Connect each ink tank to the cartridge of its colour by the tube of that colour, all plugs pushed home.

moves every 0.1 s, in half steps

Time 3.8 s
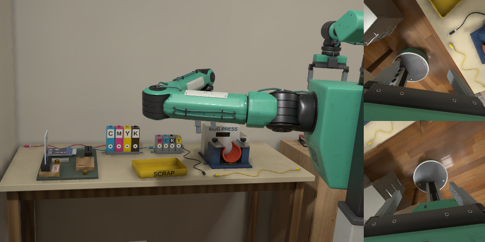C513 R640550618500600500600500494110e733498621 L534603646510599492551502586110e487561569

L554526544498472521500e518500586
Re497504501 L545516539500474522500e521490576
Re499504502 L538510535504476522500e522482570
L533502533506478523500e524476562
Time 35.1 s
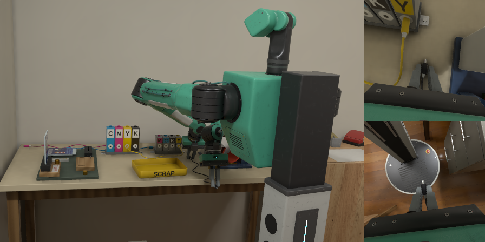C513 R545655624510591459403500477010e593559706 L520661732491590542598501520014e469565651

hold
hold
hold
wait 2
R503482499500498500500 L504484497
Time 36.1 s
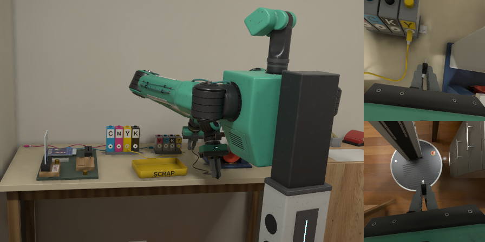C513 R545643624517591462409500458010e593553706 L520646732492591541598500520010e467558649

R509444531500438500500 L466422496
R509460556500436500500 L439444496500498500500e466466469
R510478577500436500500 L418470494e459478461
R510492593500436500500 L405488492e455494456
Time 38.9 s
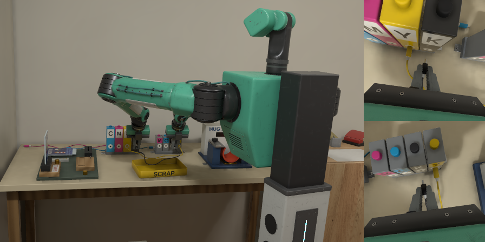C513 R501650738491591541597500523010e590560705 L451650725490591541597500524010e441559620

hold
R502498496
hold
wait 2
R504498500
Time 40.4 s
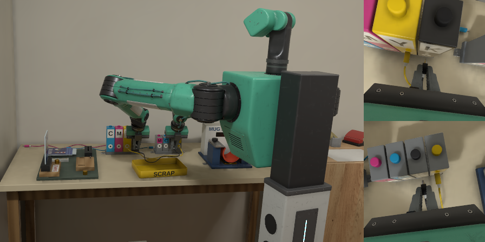C513 R500652741491591541597500523010e589563704 L451651729490590542597499524010e443561622

R500496509 L500496509
R500498509 L500498509
R502498510 L500498509
R503498511502500501500 L500496509502502501500
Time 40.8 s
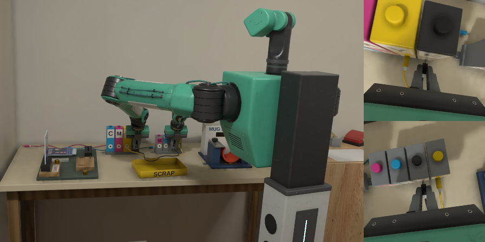C513 R499652743491591541597500523010e589564704 L450651731490590542597499524010e444562624

R503496513 L502494510
R503498515 L501494512504500502500
R503498515 L501496512
hold
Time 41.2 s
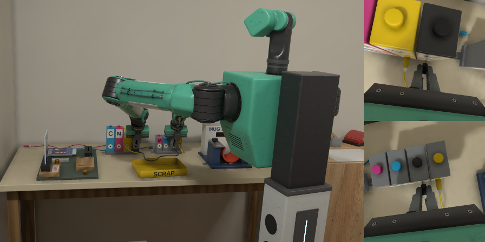C513 R499652744490591541597500523010e588565703 L450651731490590542597500524010e444562625

hold
R502498517506502501500 L500496513
R504498522 L500496518e510498512
R504498527 L498496521506500501500
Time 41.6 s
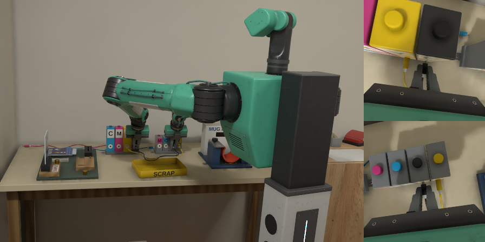C513 R499652744490591541597500523010e588565703 L450651732490590541597500524010e445562625

R504498531506502501500 L499496524
R504498536 L497494528
R502498539 L497494532
R504498536 L497494532508500502500
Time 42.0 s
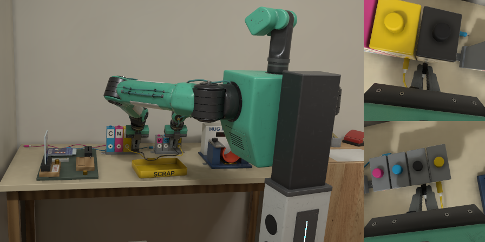C513 R499652745491591541597500523010e587566702 L450651732490591541597500524010e446563627

R505498539508502502500 L496494534
hold
hold
R504498527 L500496518506502501500
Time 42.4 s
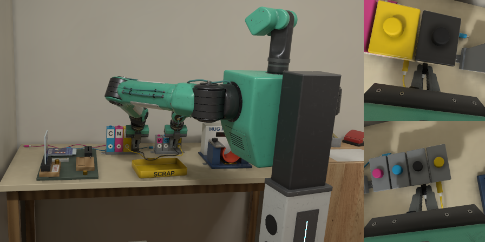C513 R499652745491591541597500523010e587566702 L450651733490590542597500524010e446563627

R503498515504500500500 L502496510504502502500
R503498504502500501500 L504498502502500501500
R503498495500500500500 L505498496500500500500
R504498493
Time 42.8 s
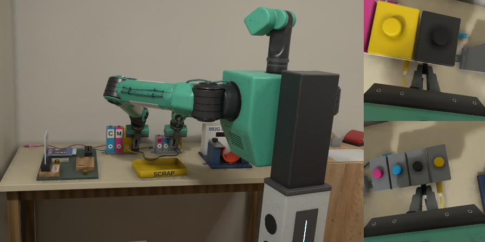C513 R499652745490591540597500523010e588565703 L450651733490591541597500524010e445562626

R505498496500500500500
R505498498 L506498501
R504498500 L505498503
R504498500
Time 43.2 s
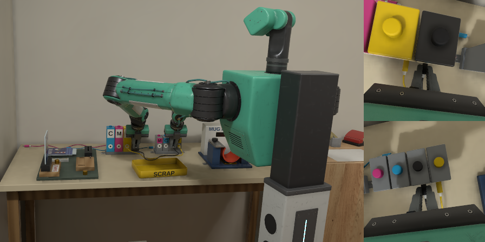C513 R499652745490591541597500523010e588564703 L450651733490591541597500524010e445562626

hold
hold
R504498497500500500512 L504498500502500501512
hold
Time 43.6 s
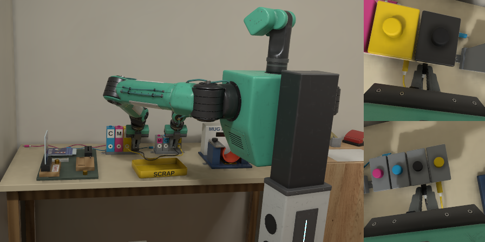C513 R499652745490591541597500523021e588564703 L450651733490590541597500524014e445562626

hold
hold
R505490496 L501488494
R506476489 L504476488
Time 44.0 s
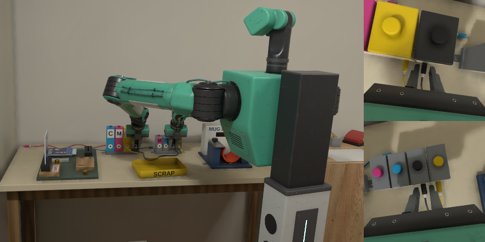C513 R499651745490591541597500523022e588564703 L450650733490590542597500524022e445562626

R507454479 L507454477
R511434465 L511434465
R514420455 L512420455e476456459
R516414447 L513414448e476452454
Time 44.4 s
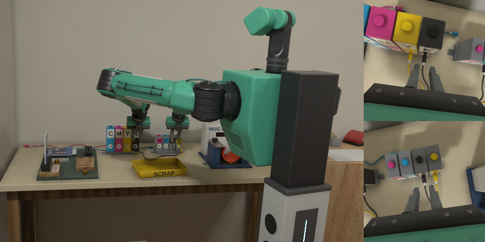C513 R501637737490591541597500523022e592554706 L452636725489590542597500524022e440554618

R515414445 L515414445e478452451
R515416445500500500500 L515418445e481458450
R515424449 L514424451e484468453
R513434457 L512434459e488476462
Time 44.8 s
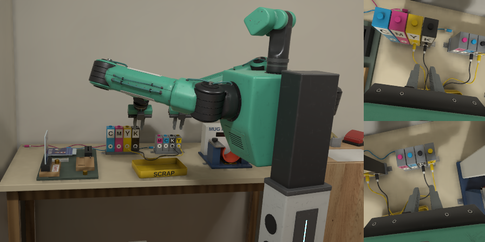C513 R503620726490591541597500523022e597540706 L454620715489590542597500524022e436545607

R510448467 L509448469e493480474
R510464476 L507466477e496486482
R507478486 L505478487
hold
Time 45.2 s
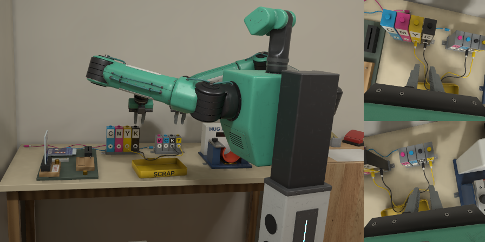C513 R504614722490591541597500523022e598534706 L455614711490590542597500524022e434541601

L504496497
L504500497500502500500
hold
L503498499500500500500
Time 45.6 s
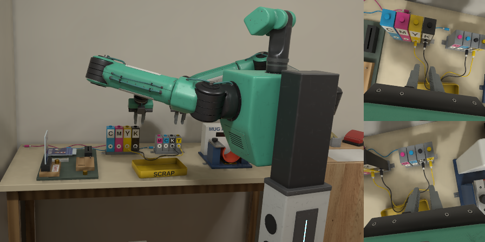C513 R504614722490591541597500523022e598534706 L455614710490590542597500523022e434542601

B502500501
B508501503
B517503506
B526504510
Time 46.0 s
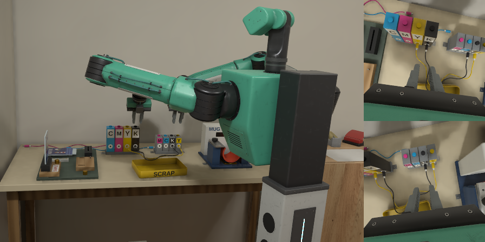C513 R501613725489591541597500524022e595535709 L452613712489590542597500525022e432542603

B534505513
B541506516
B546507518
B550508520
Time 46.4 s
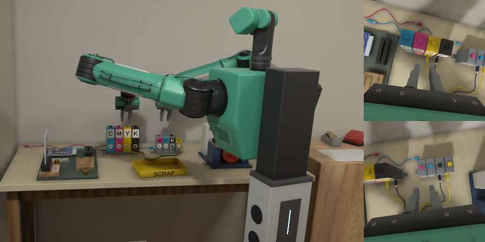C513 R484614735488591540596500529022e581535723 L435614721487590541596500529022e423542610

B553508520
B555509521
B554508521
B552508520
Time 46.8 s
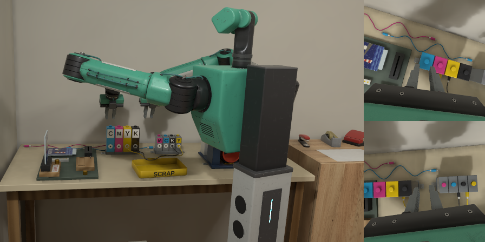C513 R462614748486591539594500535022e560535741 L414614731485590540594500535022e409542618

B548507519
B543507517
B537506514
R504496497 B529504511
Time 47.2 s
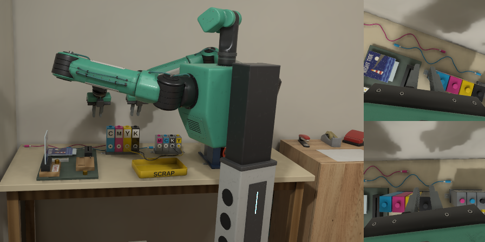C513 R444614756484591538592500539022e542534755 L398614737483590540592500539022e397541624

B520503508
B512502505
hold
hold
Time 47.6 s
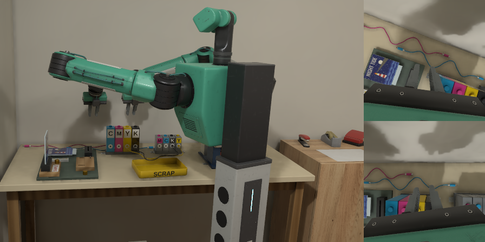C513 R440614758483591538592500540022e536534759 L394614738483590539591500540022e393541626

hold
hold
hold
hold
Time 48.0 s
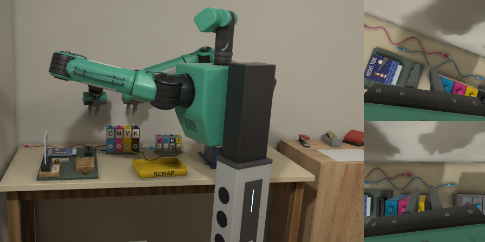C513 R440614758483591538592500540022e536534759 L394614738483590539591500540022e393542626

hold
hold
R504498500500506500500 L503496499500496500500
R504498500500512500500 L500498500500490500500
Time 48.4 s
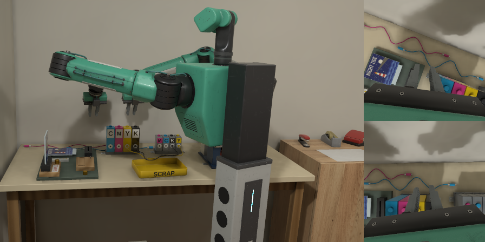C513 R440614758484591539593500537022e535534759 L394614738482590539591500542022e393542627

R506500501500522500500 L497500501500482500500
R512500504500530500505 L496504500500478500500
R515502506500534500500 L490506502500474500500
R516502508500536500505 L486506502499472502500
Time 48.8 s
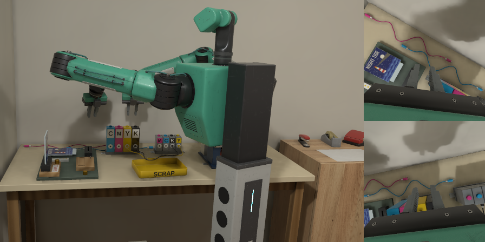C513 R442614759492591541598500520027e533535757 L392615738477590536584499555022e393542629

R520504510500536500500 L482508504499470502500
R521504511502536501505 L480510503500470500503
R523506512502536501500 L479512505500472500500e506502528
R523504512500536500506 L478512504500472500500e507500531
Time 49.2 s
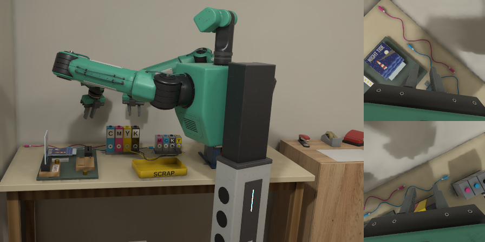C513 R446616762504591542600500490044e531536756 L387618739469590529569500573025e394542633

R525504513500536500500 L477512506500472500500
R525506513500536500506 L477514506500472500500
R525506513500536500500 L478516504500472500500
R523506512500536500506 L478514504499472502500
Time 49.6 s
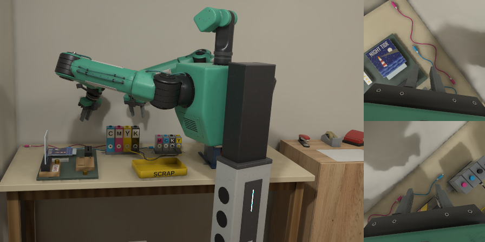C513 R451617764515591539594500465056e531538756 L381621741464591522552500585025e395543639

R524506510500538500500 L477514506499472502503
R524506510500536500506 L475514505500470500500
R526508511500536500500 L477514506500470500500
R525510513501536498504 L478516504500472500500e511512535
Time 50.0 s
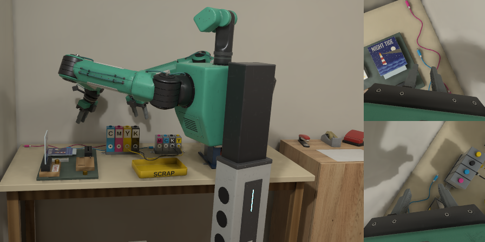C513 R454619767523591535583500444062e530540756 L376624742460591515535500594028e397545645

R521518511500536500500 L480520503500472500500e512514538
R520524508500536500503 L480524503500472500500e512518533
R521532507500536500500 L482530504500472500500e514522539
R520540508500536500500 L483534502499472502500e515526537
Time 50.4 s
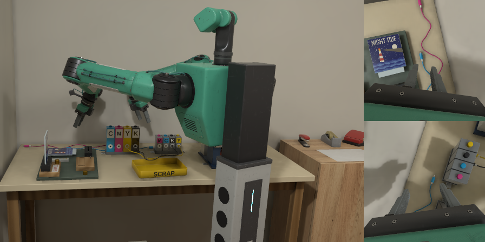C513 R459625769533591526562500422069e530545757 L371631743458591505513500599028e399548651

R519550507500538500500 L486538502499472502500
R515556506500536500503 L486542502500472500500
R514562503500536500500 L488546501500472500500
R514566503500534500500 L489548499500472500500
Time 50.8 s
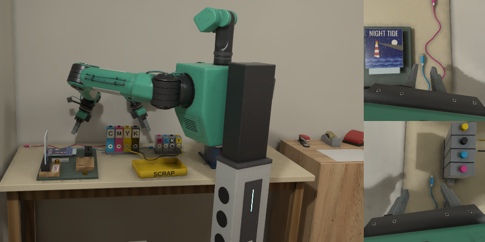C513 R462638770539591516539499408072e528554756 L368641743458591496492500600028e402555658

R512562502500530500500 L493544501500476500500
R511554501502524501500 L495538502500480500500
R507542499502518501500 L496528498500486500500
R507528499500512500500 L499518497502492501500
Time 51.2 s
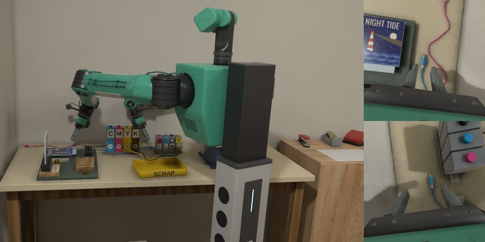C513 R463649771541590510524500403072e527563755 L366649743459591491479500598028e404562663

R504512500500506500500 L501506498501496503500
hold
hold
L503496499500500500500
R504500500500500500497 L501500498
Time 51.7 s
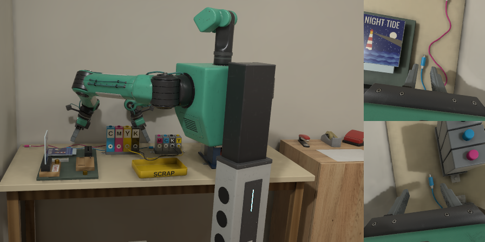C513 R463650771542590509522500403072e527565755 L366649743458590491478500598028e405563664

R509510500 L496510495e507508508
R516522504499502502496 L488522492500498500494e509518514
R520536506 L486534493e511532514
R520544506 L488542494501500498494e511538514
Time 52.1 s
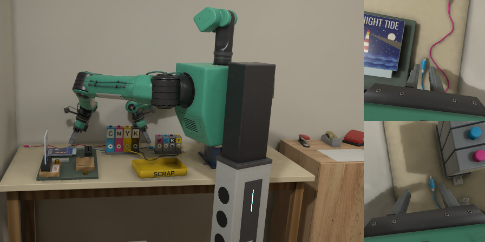C513 R465655772541591509521500402065e528567756 L363654742459591490477500597022e406565665

R515540501 L491538495
R509526500502500501500 L496526495500500500500
R505512498 L501512498
L503502499
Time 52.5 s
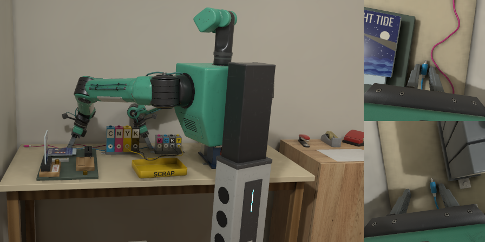C513 R467661772541591509521500402065e529571756 L362660742459591490477500597021e407569666

R503500499
hold
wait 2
R503500499500500500460 L504500500500500500479
R503500499500500500460
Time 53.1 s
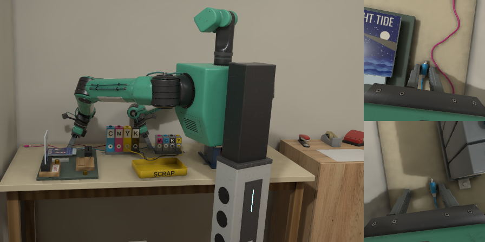C513 R467661772541591509521500402061e528571756 L362660742459591490477500597020e407570666

R502500501500500500460
R504500502499500502461
hold
R504500497
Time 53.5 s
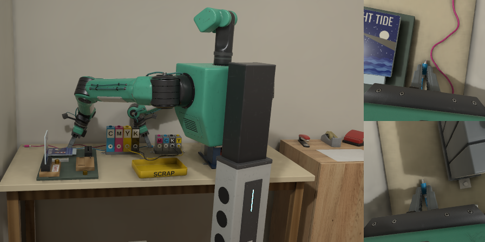C513 R467661772541591509521500402011e529571756 L362660742459591490477500597011e407570666

hold
hold
R504482497500498500500 L505482496
R504462497 L506462497500502500500
R506432497500494500500 L508430497500506500500
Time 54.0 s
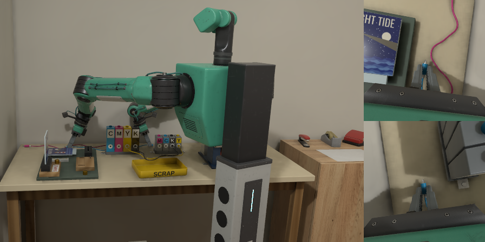C513 R467658772541591510522500403010e529568757 L362657742459591491478500598010e406567664

R510412494500488500500 L512410495500510500500e485444481
R511396492500484500500 L514394494500514500500
R510390489500484500500 L517392493500518500500
R510390489500484500500e514426507 L515392492500518500500
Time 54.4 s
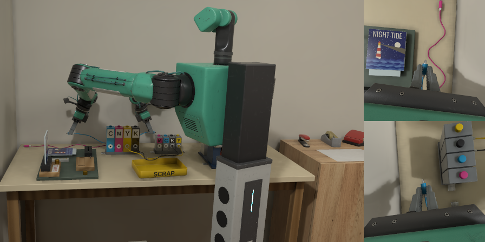C513 R468638770539591514532501405010e534554761 L365637741458591495488500599010e401554657

R510390489499482497500 L515392492500518500500
R510390489498482499500 L518390491500518500500e493442469
R513392489500480500500 L521390490499520502500
R516392486500478500500 L526392489499522502500
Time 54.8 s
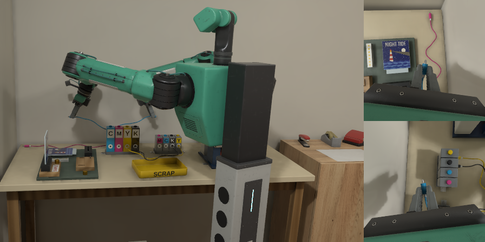C513 R470615768537591519545500411010e539538762 L368615739458591501501500600010e399542648

R518396478500474500500 L532396485500526500500
R523408473500470500500 L542406479500530500500e495458457
R526422466501466498500 L551422475500534500500e495462453
R531442462501464498500 L559442472500536500500
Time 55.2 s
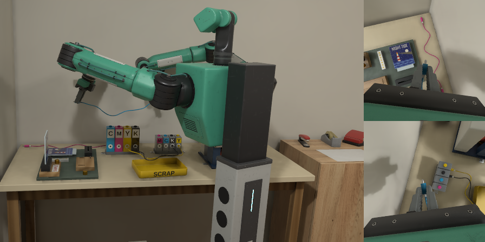C513 R474596763532591527563501422010e546525762 L376596735459590510523500597010e397532638

R530462459498464499500 L560462470498536499500
R531484457498464499500 L563482470498534499500
R531498457500464500500 L566496469500534500500
R531512457500464500500e520490506 L566512469500536500500e492506460
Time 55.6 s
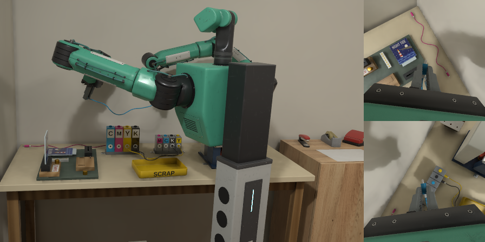C513 R480592754524591535581500442010e552519763 L389591729463591520547500588010e395531627

R531524457500464500500 L563524470500536500500e492508462
R528538458500464500500 L560538470500536500500
R528552463500464500500 L558550471500536500500
R526566464498464499500 L556564475500536500500
